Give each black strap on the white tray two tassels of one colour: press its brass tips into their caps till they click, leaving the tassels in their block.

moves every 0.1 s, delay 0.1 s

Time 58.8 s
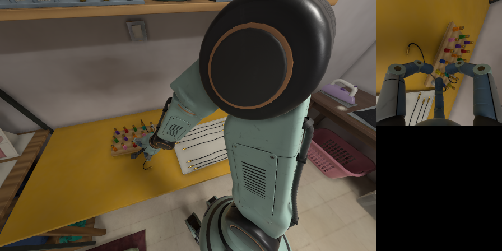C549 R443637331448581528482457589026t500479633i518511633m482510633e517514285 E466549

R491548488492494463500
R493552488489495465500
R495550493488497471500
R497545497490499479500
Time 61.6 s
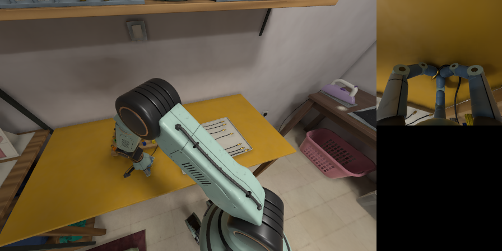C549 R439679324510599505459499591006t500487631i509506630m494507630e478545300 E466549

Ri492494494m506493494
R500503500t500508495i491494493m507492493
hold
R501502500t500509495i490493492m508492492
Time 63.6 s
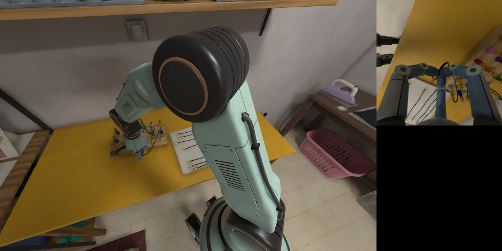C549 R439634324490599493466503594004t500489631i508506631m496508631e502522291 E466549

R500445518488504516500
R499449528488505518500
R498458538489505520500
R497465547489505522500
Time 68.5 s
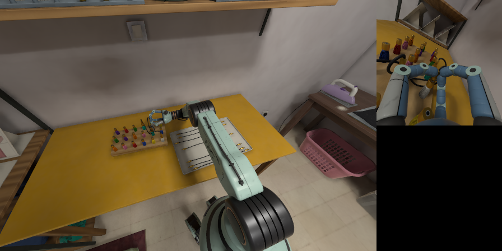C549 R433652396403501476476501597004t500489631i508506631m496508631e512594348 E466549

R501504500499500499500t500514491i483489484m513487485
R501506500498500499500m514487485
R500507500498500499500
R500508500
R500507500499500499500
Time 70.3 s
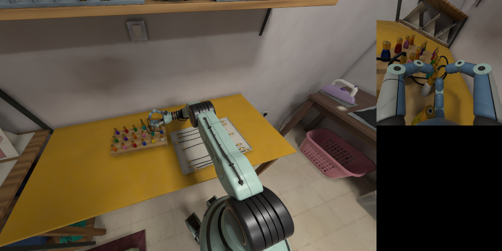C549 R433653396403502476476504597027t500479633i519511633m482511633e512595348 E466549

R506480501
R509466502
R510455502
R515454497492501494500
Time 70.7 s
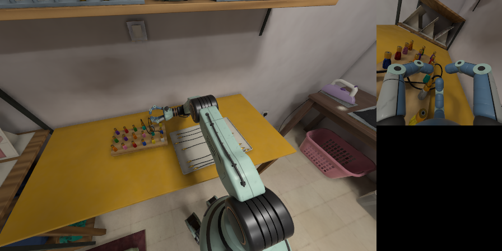C549 R437640396403502476476504597026t500479633i519510633m482511633e514583347 E466549

R523458489480503484500
R528469482473506479500
R529481479470507477500
R528489478469508476500
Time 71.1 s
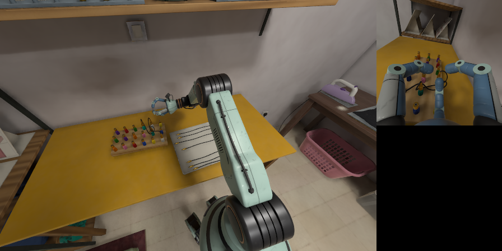C549 R448626390404520481491544589026t500479633i519510633m482511633e520556339 E466549

R527493479470510476500
R526495479472512476500
R525497479473514476500
R525498479474516476500
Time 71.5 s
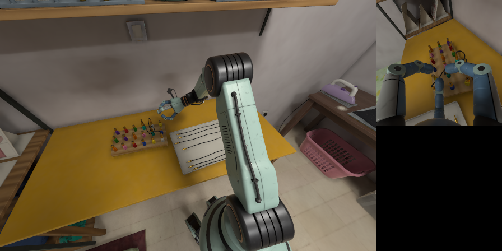C549 R458625382411541483522573565026t500479633i519510633m482511633e523542330 E466549

R525499479475518475500
R524500480476520476500
R523502480478522477500
R523505480480524477500
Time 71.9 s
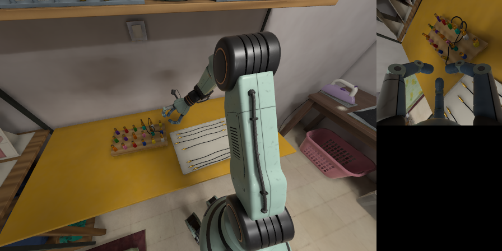C549 R471625371427567488565574517026t500479633i519510633m482511633e526526314 E466549

R522508480482526477500
R521511480483527479500
R520515481484528480500
R519520484486528481500
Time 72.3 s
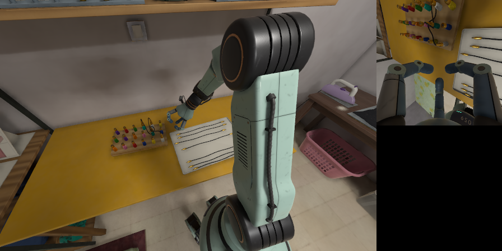C549 R480630364444583494581553475026t500479633i519510633m482511633e526521305 E466549

R517523485488528481500
R515528486489529482500
R513532487491529484500
R511536489493528485500
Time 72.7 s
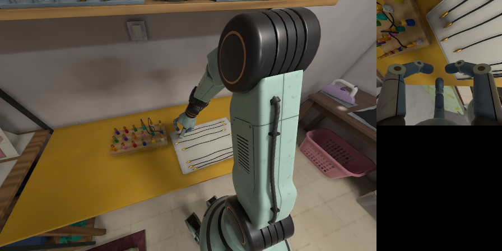C549 R488643357468595497568521429026t500479633i519510633m482511633e524520302 E466549

R509541492494527485500
R507545494494526487500
R505548495495523489500
R503543497497516492500
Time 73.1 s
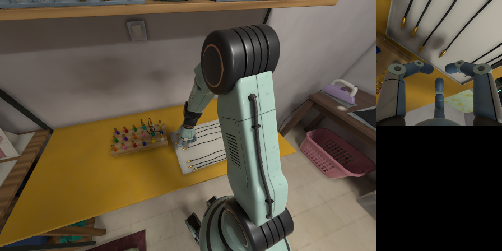C549 R492663354486599497538503408026t500479633i519510633m482511633e517528312 E466549

R502532499499507496500
R501520499500503498500
hold
R500501499500500500500
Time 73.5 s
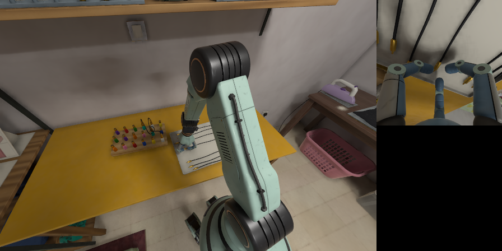C549 R492673353490599497532500405026t500479633i519510633m482511633e513533318 E466549

hold
Rt500502500i498499500m501499500
R501503501500499500500t500503499i497499499m502498499
R501507502500497501500t500508496i490495494m509494494
R500510502500497501500t500503499i496498498m504498498
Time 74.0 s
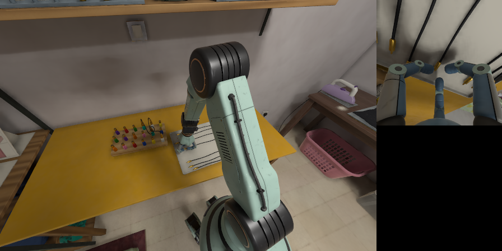C549 R493673353489599496533500406022t500481632i517510632m483510632e513534319 E466549

R500510501500498500500t500507496i490494494m509495494
R500509500t500500501i499499501m501500501
R500506500t500505498i493496497m507496497
R500504500t500496504i506503505m495503505
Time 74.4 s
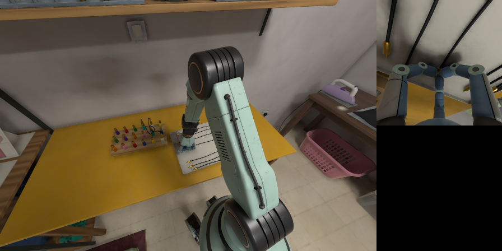C549 R493677354489599496536500407007t500487629i509505628m490506628e513537321 E466549

Ri508504507
Rt500496503i510505508m492504506
Rt500499501i506503505
Rt500501500i502501502m500500501
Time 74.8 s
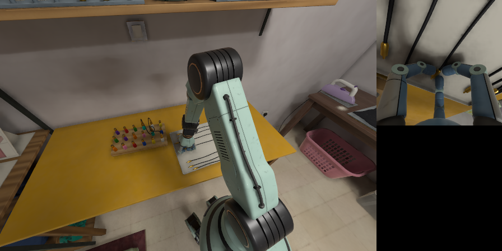C549 R493678354489599496536500407017t500483633i513508632m486508633e512537321 E466549

Rt500506500i497498501m505497500
hold
Rt500505500i497498501m505497499
R499502500t500499500i496497501m500500499
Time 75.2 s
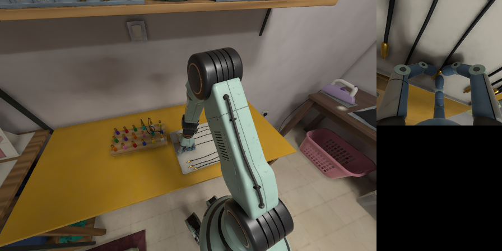C549 R493678354489599496536500407011t500487633i512507632m488507634e512537321 E466549

Ri496497500
Rt500503498i497498498m505496497
Rt500509495i492495493m512492492
Rt500514491i487492487m517489486
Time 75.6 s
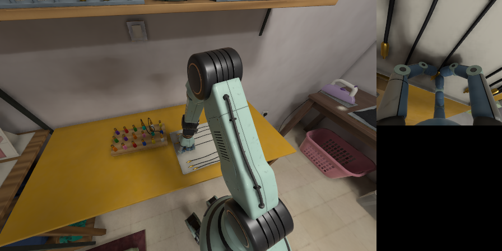C549 R493678354489599496536500407009t500487633i509506632m489507633e512537321 E466549

Rt500514491i486491487m516489485
Rm514489486
Rm513488487
hold
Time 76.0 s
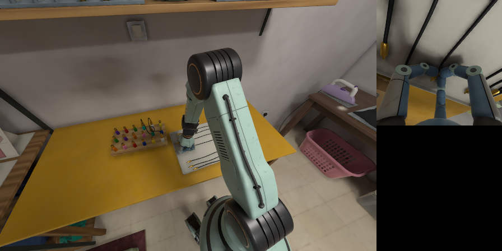C549 R493678354489599496536500407004t500489631i507506630m495508631e512537322 E466549

hold
hold
R500501500
hold
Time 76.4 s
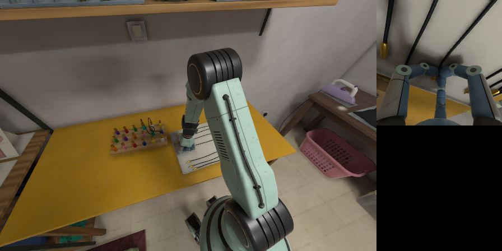C549 R493678354489599496535500407003t500489631i508505630m495508631e512537322 E466549

hold
R499490499
R497478498
R492470496504497501500
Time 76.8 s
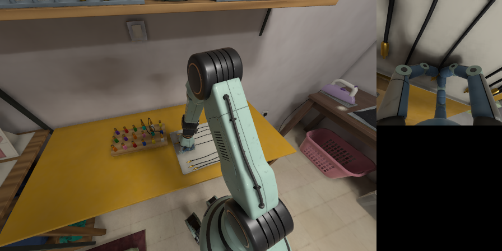C549 R492675354489599496535500406003t500489631i508505630m496508631e513534318 E466549

R486465494507494503500
R478461490511491505500
R471459486514487506500
R465459483515484506500
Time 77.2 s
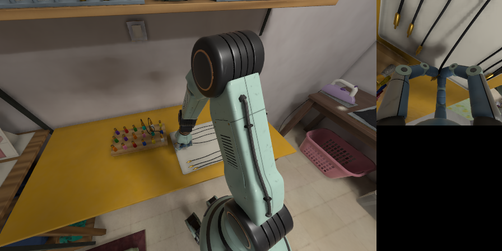C549 R486662351485599505543511410003t500490631i507505630m496508631e515525307 E466549

R461461481516482506500
R460467477517481507500
R460471472517480507500
R460475466517478506500
